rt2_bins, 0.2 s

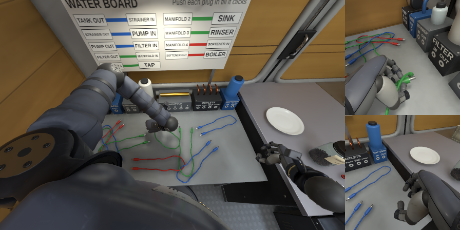R 420 -241 204, 18 47 -86, 93 -36 0, 14, tips 17 26 107, 17 67 107, 6 44 74, -10 40 66, -22 39 60. L 419 297 70, 45 21 -87, 46 -89 2, 3, tips 18 -34 107, 18 -59 108, 7 -45 63, -10 -43 56, -22 -42 51. Base. Head 25 54. Camera 116 31 702, 53 25 -81, 42 -91 0

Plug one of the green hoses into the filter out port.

0 128 128 128 128 128 128 218 128 128 128 128 128 128 128 128 128 128 128 128 128 128 128 123 130 127 130 129 128 255 128 128 128 128 128 128 128 128 128 128 128 128 128 128 128 128 128 128 128 128
